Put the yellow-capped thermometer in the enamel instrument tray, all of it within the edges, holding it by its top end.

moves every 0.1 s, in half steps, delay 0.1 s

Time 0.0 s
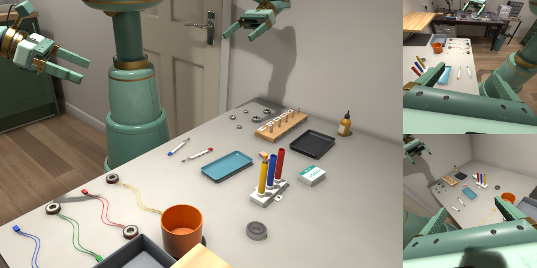C529 R433556429587547514518497402110e349492470 L528556515431542442441513580110e514509590

hold
R500502500 L500502500
R500510500e499508497 L500512500e509506508
R500522500e498520496 L500524500e515516514
R500534500e496532495 L501534503e514530515
R499544502e499540497 L502542501e513536510
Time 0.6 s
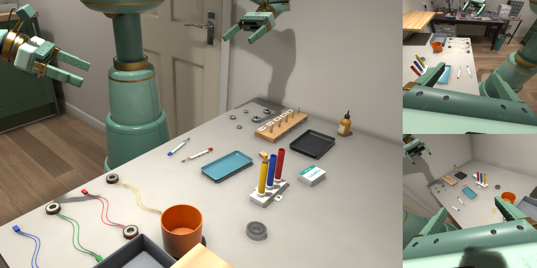C529 R433559429587547514518497402110e349494470 L528559515430542442441513580110e515510591

R499554502e504546498 L500552500e511538504
R500554500e507548497 L500554500e511538502
R500548500e502544497 L500550500e508540502
R500544500e499542497 L500544500e506540506
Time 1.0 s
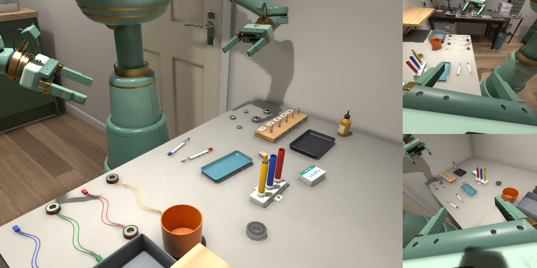C529 R433569429587547515518497402110e349503469 L528569515430542442441513580110e518518592

R500542500e499542497 L500542500e506540506
R500544500e501542498 L500542500e506540506
R500540500e498540499 L500540500e506540506
R500542500e498540499 L500542500e506540506
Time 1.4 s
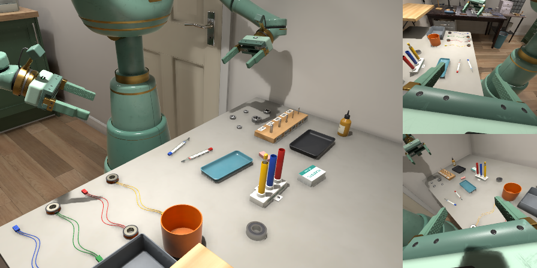C529 R433579429587547514518497402110e349512469 L528579515430542442441513580110e519526593

R500542500e499540497 L499544502e506540506
R500542500e501540498 L499544502e504542505
R500542500e500540500 L500542500e504542505
R499542502e500540500 L500542500e507540504
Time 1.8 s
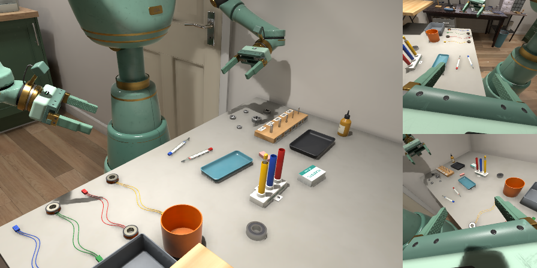C529 R433588429587547514518497402110e349520468 L528588515430542442441513580110e520535594

R499542502e500540500 L500542500e507540504
R500542500e501540498 L500542500e507540504
R500542500e501540498 L500540500e508540507
R498538499e499538497 L500538500e509538508
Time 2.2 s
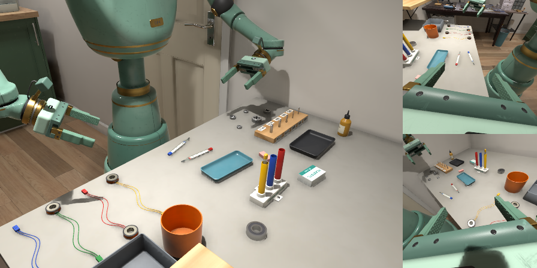C529 R433597429587547514518497402110e349529468 L528597515430542442441513580110e522543595

R498530499e497534498 L502530501e511536513
R500520500e495524497 L502518501e511526513
L499508502e507510509
hold
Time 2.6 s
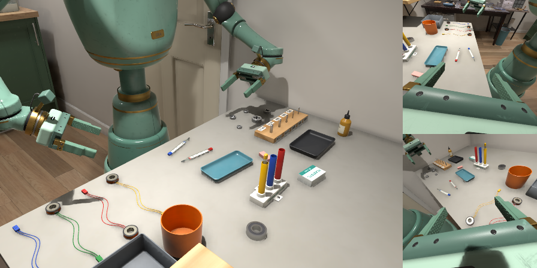C529 R433603429587547514518497402110e349536468 L528603515430542442441513580110e524551597

hold
hold
hold
R523498500501506498489
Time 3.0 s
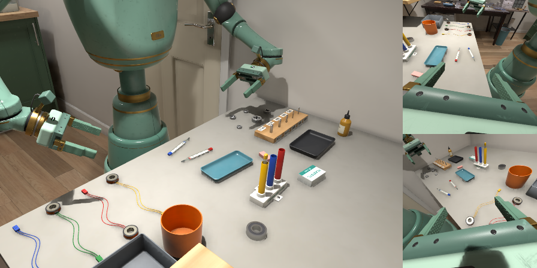C529 R433603429587547514518497402110e349536467 L528603515431542442441513580110e524550598

R549494499499514497477 L500500500
R580490499499520497500
R598486495501526498489
R608484494503530499500
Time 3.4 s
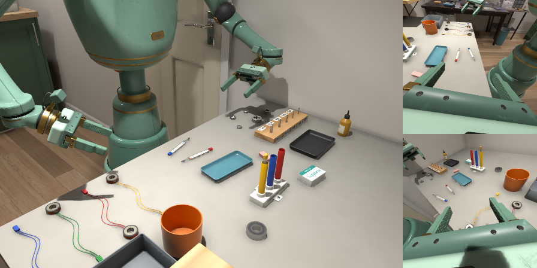C529 R442603429589546507510497401087e351539468 L528603515431542442441513580110e524551597

R604482497503530499488
R592484498502526497500
R582484500502520497500
R576484501504520498489e557456373
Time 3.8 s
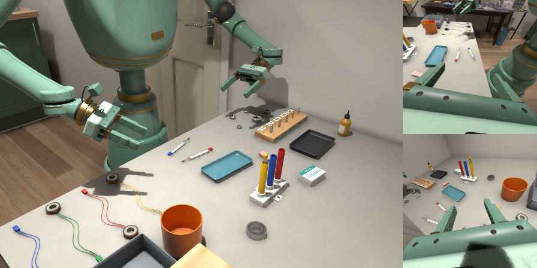C529 R464600428589544490490498401064e357541460 L528603515430542442441513580110e524551597

R580484494503524499500
R587490491505528503488
R597490493506530506500
R603490498506530506489
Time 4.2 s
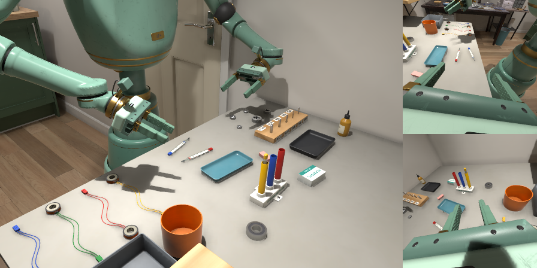C529 R482597427587543476473501404041e372536438 L528603514431542442441513580110e524551598

R606490498505528508500
R605490495507528509500
R607492492507528509500
R607498492507530509500
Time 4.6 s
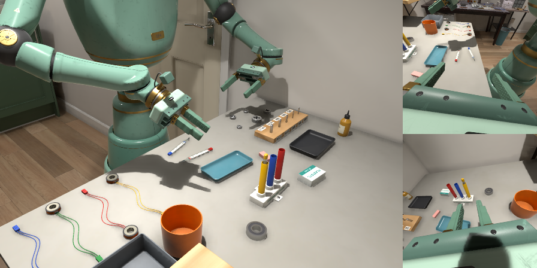C529 R504595426578548460453503412030e394544437 L528603515431542442441513580110e524551598

R594504491504528509500
R578512490503524511500
R550516490502518508500
R528516491502514508500
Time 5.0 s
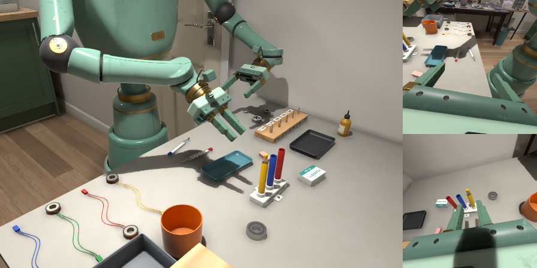C529 R525596424566555448437502422030e419549443 L528604515431542442441513580110e524551598

R510512494
R504504498
hold
hold
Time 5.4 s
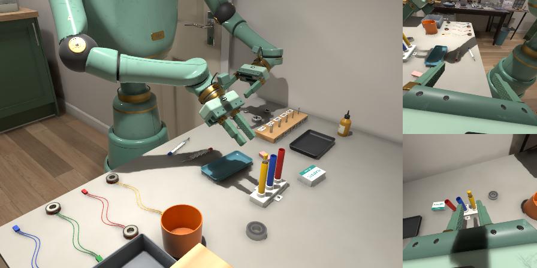C529 R529598423560557445432500426030e426549446 L528603515430542442441513580110e524551598

hold
R511510490500502500500
R522522478
R532526470e541490510
R535524465500500500495
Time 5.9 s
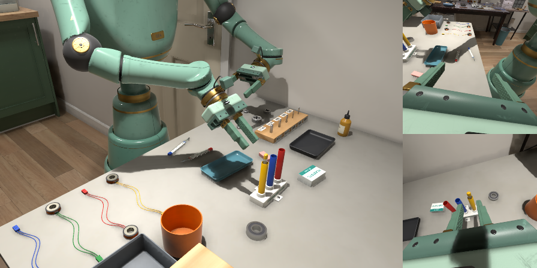C529 R531601420560558444432500427030e429549447 L528603515431542442441513580110e524551598

R532518470
R522512478500500500493
R513504487
R506500494
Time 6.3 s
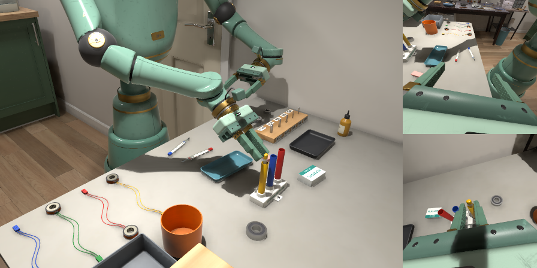C529 R537605414560558444432500427020e437547450 L528604515430542442441513580110e524551597

R503500499
hold
hold
R497498501500500500489
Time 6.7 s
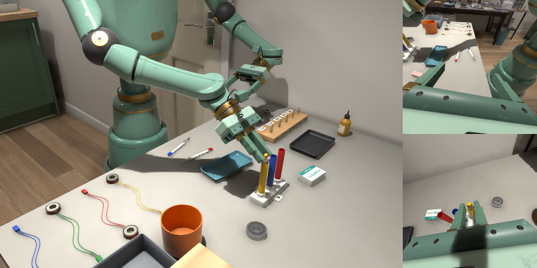C529 R538605413560558444432500427020e439547450 L528603515430542442441513580110e524551597

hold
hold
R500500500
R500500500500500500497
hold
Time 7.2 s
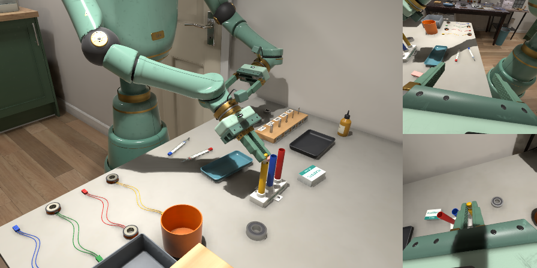C529 R538605413560558444432500427011e438547450 L528603515430542442441513580110e524551597

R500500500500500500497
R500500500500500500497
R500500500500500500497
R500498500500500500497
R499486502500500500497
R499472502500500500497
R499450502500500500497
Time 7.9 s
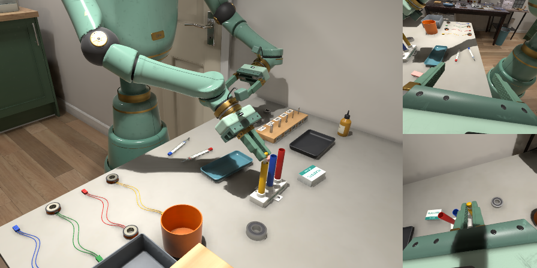C529 R538603414560558444432500427011e438546449 L528604515430542442441513580110e524551597

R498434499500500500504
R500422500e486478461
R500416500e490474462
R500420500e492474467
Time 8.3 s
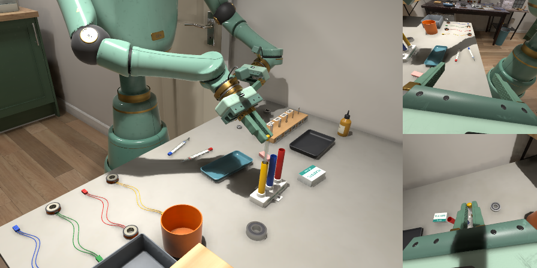C529 R538590414560558444432500427011e435544444 L528604515430542442441513580110e524551597

R500430500e496476475
R498450503507506497500
R493468508516510496500
R488480516527516493500e494510506
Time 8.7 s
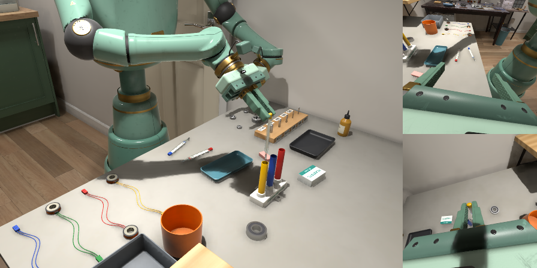C529 R538577414559559444430503429011e434539438 L528603515430542442441513580110e524551597

R482486522539520488500e491528523
R475494530548526486500e486540538
R472498532552528487500e488544548
R467506536556530489500e492548560
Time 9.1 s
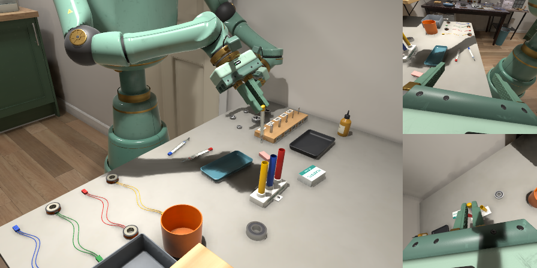C529 R534575419556569455421528446011e432544442 L528603515430542442441513580110e524551597

R461516538558530492500e495548567
R459524538559532495500e498542566
R459532538557532499500e502534564
R459540538557532501500e504528563
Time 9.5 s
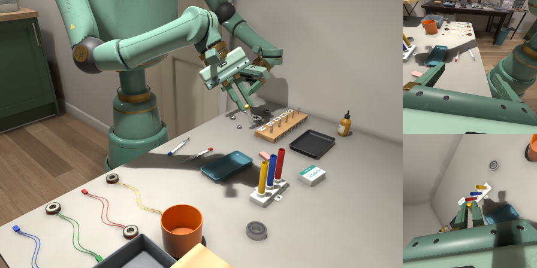C529 R526578427552581474415549481011e430554455 L528603515430542442441513580110e524551597

R457550537557532506500e508522561
R458560536557534510500e516516563
R460568532557534513500e526510566
R462578529555536517500e537502564
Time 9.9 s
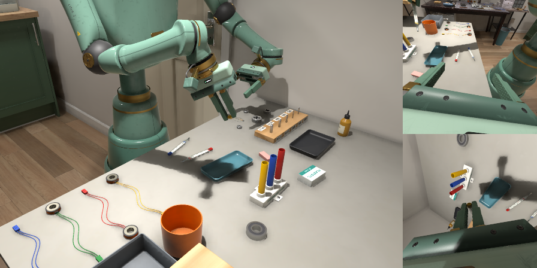C529 R517589434545589498413545522011e431559468 L528603515431542442441513580110e524551597

R466588526554536518500e543494553
R473594521551536521500e544486531
R479592516548536521500e540480503
R487586511542534516500e539478493
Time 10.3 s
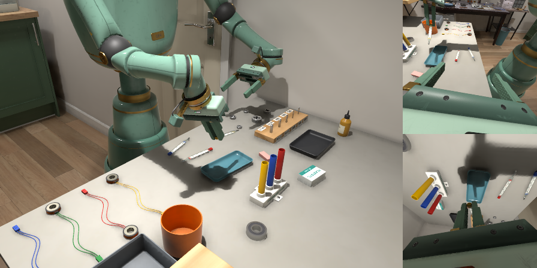C529 R510608439536590523420518557011e439558479 L528603515431542442441513580110e524551598

R495574509534530509500e533480487
R503556511522524502500e519488495
R506536510512520495500e511492504
R505518508506512494500e509494512
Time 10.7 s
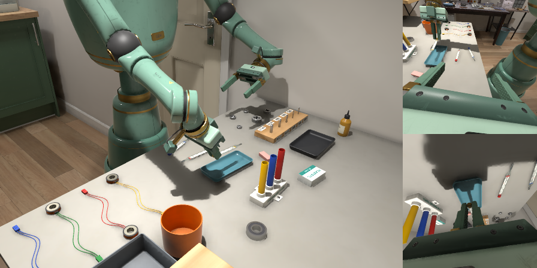C529 R510622442538585536433499574011e446554476 L528604515431542442441513580110e524551598

R502508504503506495500e509496508
hold
hold
hold
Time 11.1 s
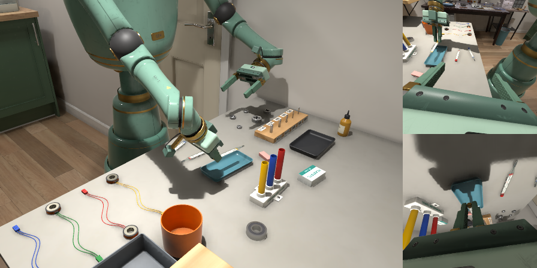C529 R510624442542583536436499577011e448553478 L528604515430542442441513580110e524551598

hold
hold
R497518501499500502500
R494536499497500501500
R495544497497500501500
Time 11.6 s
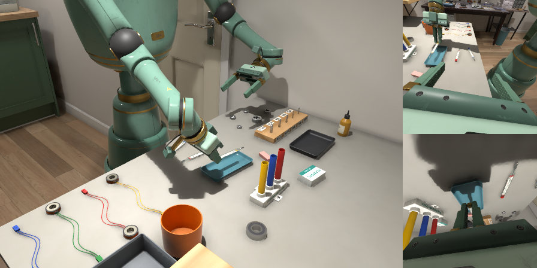C529 R510627443542583536436499577011e448553477 L528603515430542442441513580110e524551598

R495542497e510488480
R498532499e512486484
R499520502e509490489
R500510500e506492494
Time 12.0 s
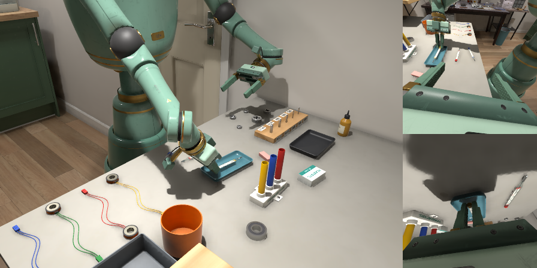C529 R509635442542584535436500577011e449551473 L528604514431542442441513580110e524551598

R499506502e505494496
R500502500
hold
hold
